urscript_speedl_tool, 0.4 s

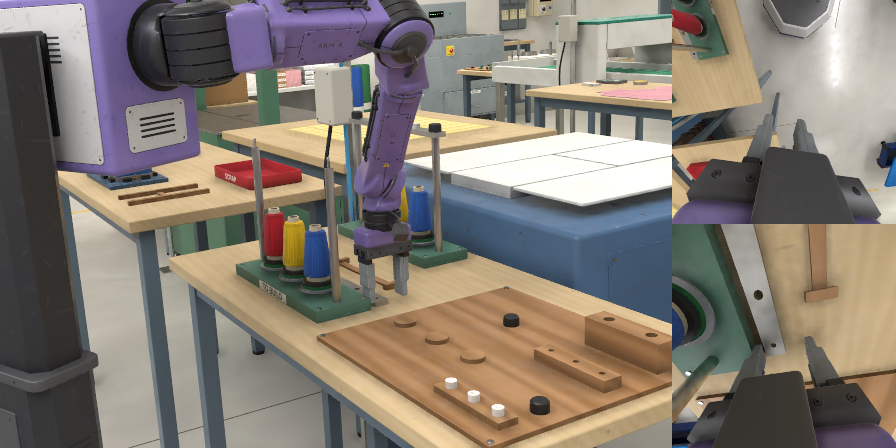R 59 520 1516, 0 100 0, 87 0 48, 58. L -473 173 1760, 0 100 0, -99 0 -14, 32. Base. Camera 534, -1 25 97, 100 6 0

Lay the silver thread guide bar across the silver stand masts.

speedl(in_tool([0.000, 0.002, 0.011, 0.00, 0.00, 0.00]), a=5) # right
rq_move(99) # right
speedl(in_tool([0.000, 0.000, 0.000, 0.00, 0.00, 0.00]), a=5) # left
rq_move(169) # left
set_base([0.000, 0.000, 0.000])
